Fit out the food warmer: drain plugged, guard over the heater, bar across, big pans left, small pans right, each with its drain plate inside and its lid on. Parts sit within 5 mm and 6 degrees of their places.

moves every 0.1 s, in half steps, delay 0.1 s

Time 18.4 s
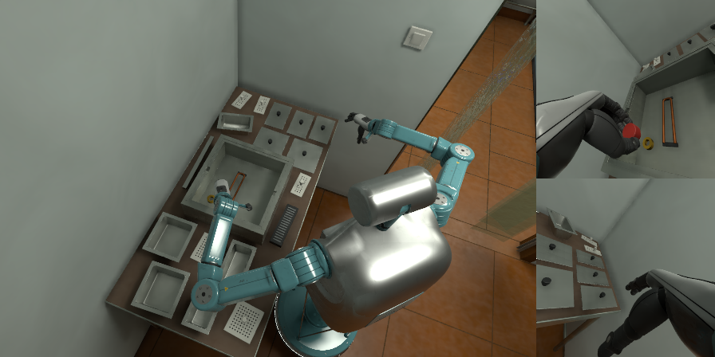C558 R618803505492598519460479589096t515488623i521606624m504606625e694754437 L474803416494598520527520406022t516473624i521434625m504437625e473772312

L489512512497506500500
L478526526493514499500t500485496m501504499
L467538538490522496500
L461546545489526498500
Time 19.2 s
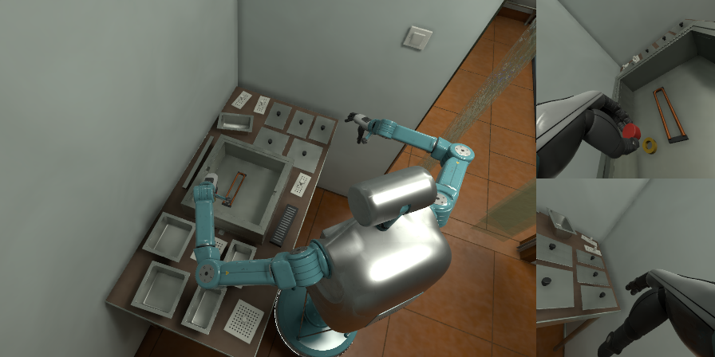C558 R618803505492598519460479589096t515488623i521606624m504606625e694754437 L462818430500600507500507400022t514473624i521435625m504436625e474778330

L478564526493516502500
L485566514t503485496m500505498
L492558506
L497544500
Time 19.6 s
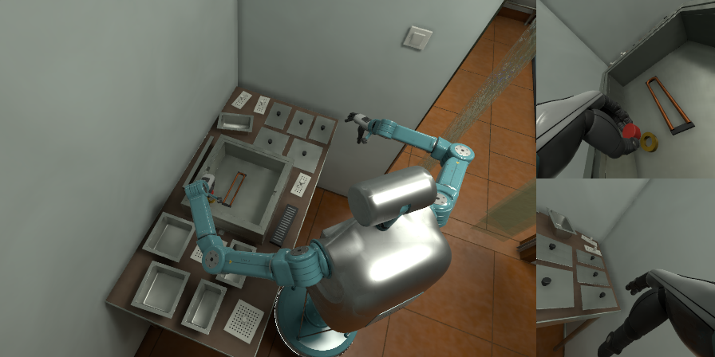C558 R618803505492598519460479589096t515488623i521606624m504606625e694754437 L458831435500600502490502401022t515473624i521435625m504436625e478781343

L500522500
L500506500
L500500500
hold
hold
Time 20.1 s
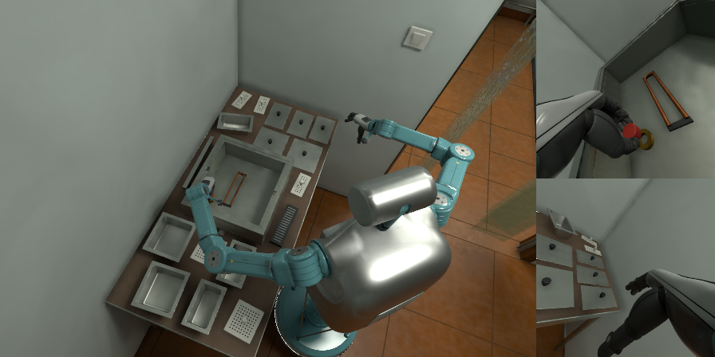C558 R618803505492598519460479589096t515488623i521606624m504606625e694754437 L458836435500600503490503401022t515473624i521435625m504436625e479783344

L500502500
L501508498
L501512498
L501512498
L503510500
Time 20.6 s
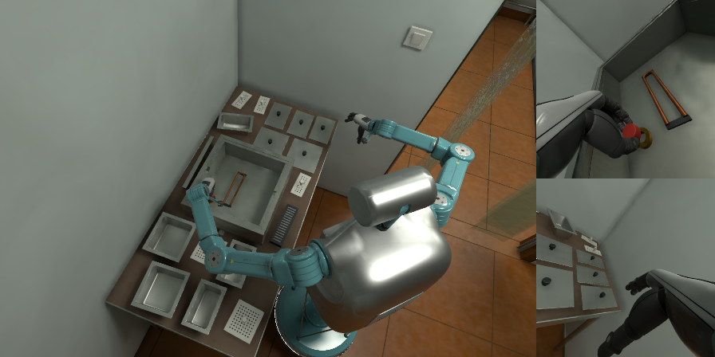C558 R618803505492598519460479589096t515488623i521606624m504606625e694754437 L458837434500600503490502401022t515473624i521435625m504436625e479783344

L503512500
L500512500
L500512500
L499508502
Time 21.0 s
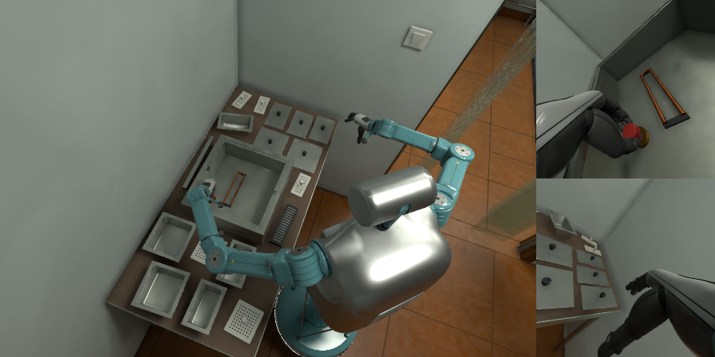C558 R618803505492598519460479589096t515488623i521606624m504606625e694754437 L458840434500600503490503401022t515473624i521435625m504436625e480784344

L499506502
L499504504
L499504504
L499508502
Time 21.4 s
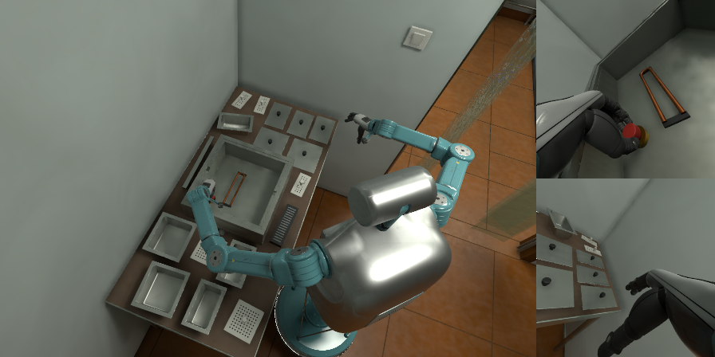C558 R618803505492598519460479589096t515488623i521606624m504606625e694754437 L458841435500600502490502401022t515473624i521435625m504437625e481785345

L500510500
L501512498
L501510498
hold
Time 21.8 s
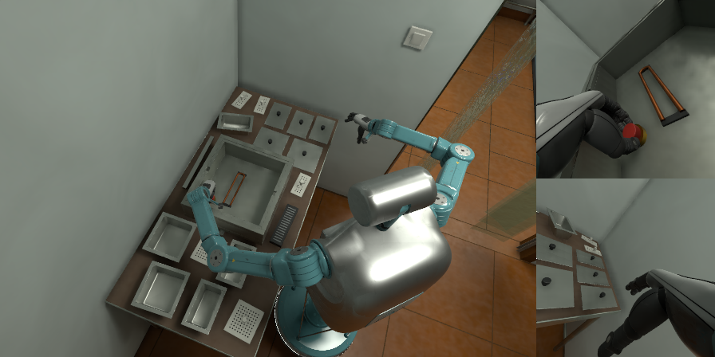C558 R618803505492598519460479589096t515488623i521606624m504606625e694754437 L458843435500600503490502401022t516473624i521435625m504437625e481785345

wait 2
Ri499500500m500493500
Ri497500500m500467494
Ri495500500m501445473
Ri495500500m502450457
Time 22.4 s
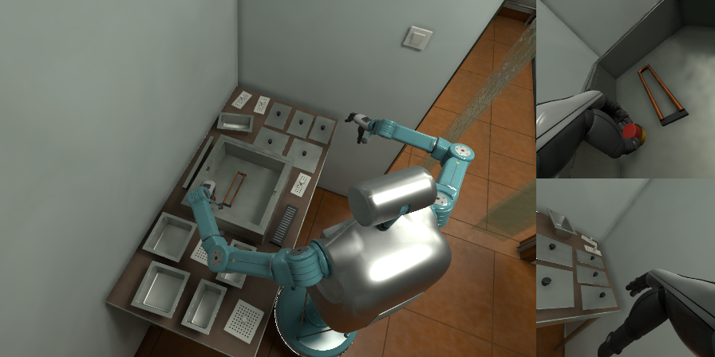C558 R618803505492598519460479589096t515488623i520606624m504594625e694754437 L458843435500600503490503401022t516473624i521435625m504437625e481785345

Rm502473461
hold
Rm500498492
Rm500499494
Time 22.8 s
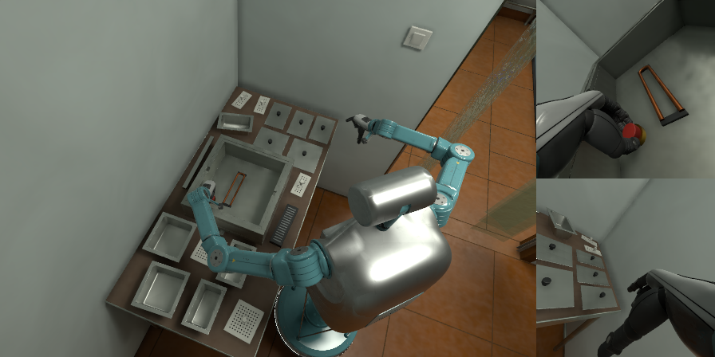C558 R618803505492598519460479589072t515488623i515605624m506544580e694754437 L458843435500600503490502401022t516473624i521435625m504437625e481785345

hold
R498500499t500502501i500494502 Lt501487497i499509498
R485504487500496500500t500507502i500487502 Lt501495499i500504499m500502499
R466508473498492499500t500512501i500485501 L500500500t500501500i500499500m500499500
